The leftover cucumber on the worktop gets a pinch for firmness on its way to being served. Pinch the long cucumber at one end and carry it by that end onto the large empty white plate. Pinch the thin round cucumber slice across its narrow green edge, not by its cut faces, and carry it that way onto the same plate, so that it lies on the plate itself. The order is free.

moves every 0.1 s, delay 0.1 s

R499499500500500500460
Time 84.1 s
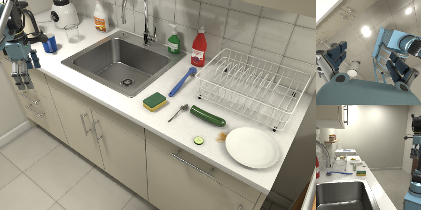C542 R386639443499600500515500401120

R505501499500501500460
R516503497500503500460
R531507494500506500460
R543509493500508500479
R551511491500509499500
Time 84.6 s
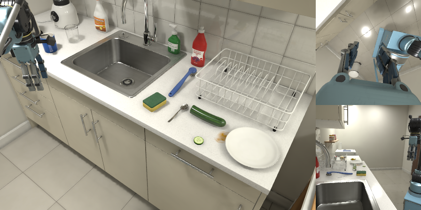C542 R395641441499600500510500400056

R554512491500509499500
R555512490500509499500
R556512491500510499500
R556512491500510499500
R556512491500510498500
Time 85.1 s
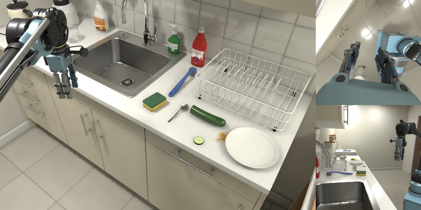C542 R422647437498600500494500400056

R556511490500510498500
R556512491499510498500
R556512491499510499500
R556512491500510499500
R556511490500510499500
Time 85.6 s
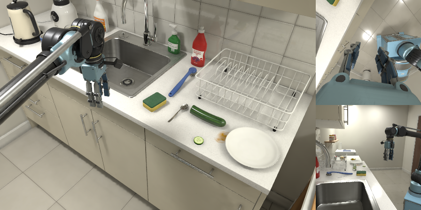C542 R451653432498600500477500403056

R556511491500509498500
R556512492499510498500
R556512491499510498500
R556512492500510499500
R556512491500509499500
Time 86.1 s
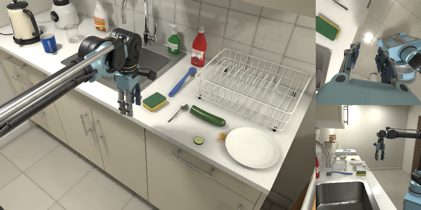C542 R479659428499600500461500408056

R556512491500510499500
R556511491499510499500
R556511491499510499500
R557512492500509498500
R556514491500509498500
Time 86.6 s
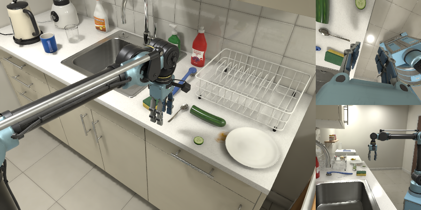C542 R507666423499600500446499416056

R555516491500508499500
R554520492500509499500
R552524492500510499500
R544530494499509499500
R533534495499507499500
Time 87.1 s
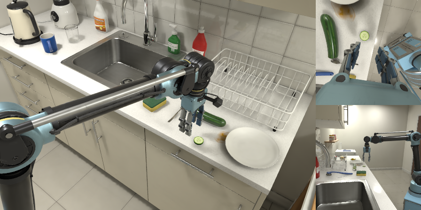C542 R534676419499600501433500426056

R519531497500504499500
R508524499
R502513500
R499505500
hold
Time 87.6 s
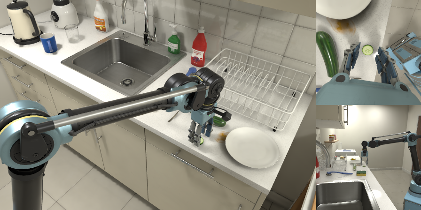C542 R542688418500600500430500429056

hold
hold
hold
hold
R499497500
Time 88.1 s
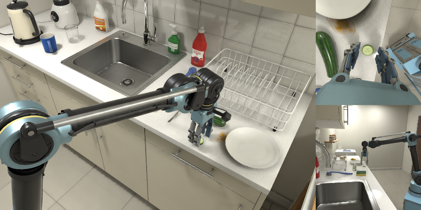C542 R542688418500600500430500429056

hold
hold
hold
R498499500
R498501501
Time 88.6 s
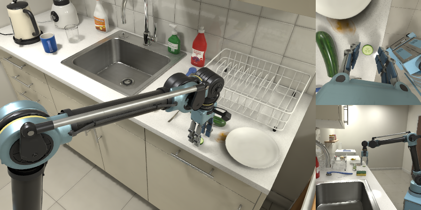C542 R542688418500600500430500429056

R498504501
R499505502
R499505502
R499504502
R499505501
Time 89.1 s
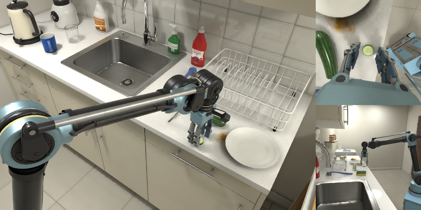C542 R541691418500600500430500429056

R499505500
R499505500
R499504500
R499505500
R499499500
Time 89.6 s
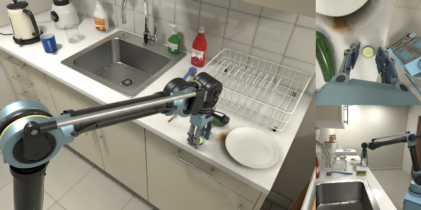C542 R541693418500600500430500429056

hold
hold
hold
hold
hold
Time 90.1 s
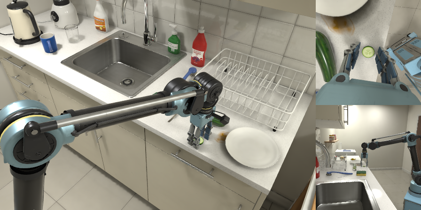C542 R541693418500600500430500429056

hold
R499498500
R499497500500500500476
hold
hold
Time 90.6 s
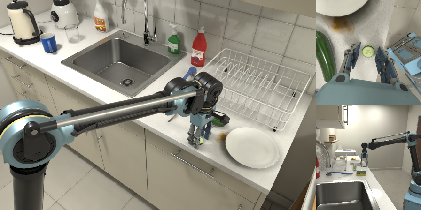C542 R541693418500600500430500429047

hold
hold
R499494500
R499489500
R499480500
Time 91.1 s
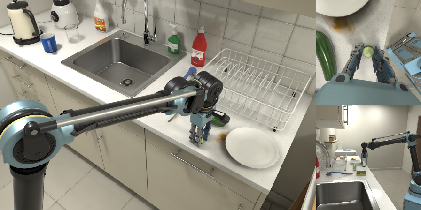C542 R541692418500600500430500429034

R499475500
R499476500
R499482500
R499489500
hold
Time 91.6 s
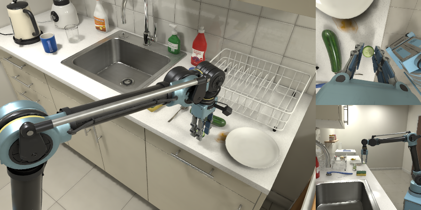C542 R541682418500600500430500429034

hold
hold
R511499499
R525498497
R542498496
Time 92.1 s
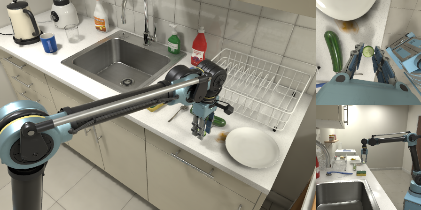C542 R544681418500600500430500429034

R551497495
R558498495499500499500
R559498494
R559498495
R559498494
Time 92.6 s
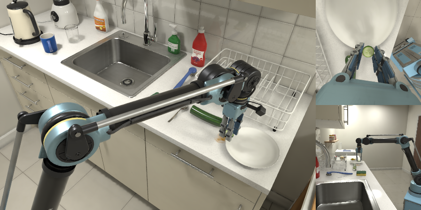C542 R571681416500600499430499429034

R555503494
R548508495
R532514497
R515516499
R503511500
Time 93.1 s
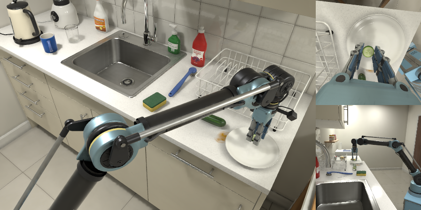C542 R594685413500600500430499429034

hold
hold
hold
R499500500
R499502500
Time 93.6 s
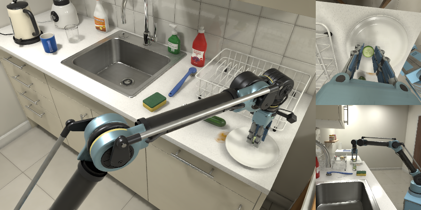C542 R595687413500600499430500429034

R499504500501500500500
R499505500
R499505499
R499504500
R499504500
